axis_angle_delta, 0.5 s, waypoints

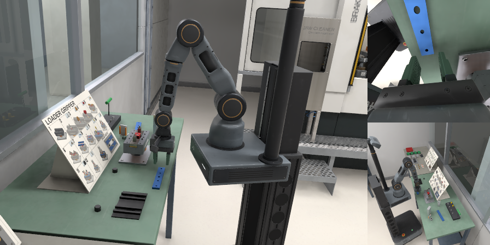R 313 -40 900, 0 0 -100, 96 -28 0, 40. Base. Camera 512 1152 1516, -22 -91 -34, -98 21 6

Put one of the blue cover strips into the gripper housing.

position: -0.1 0.3 -2.7; rotation: -0.01 0.00 -1.00 0.5
base: 0.0 0.0 0.0
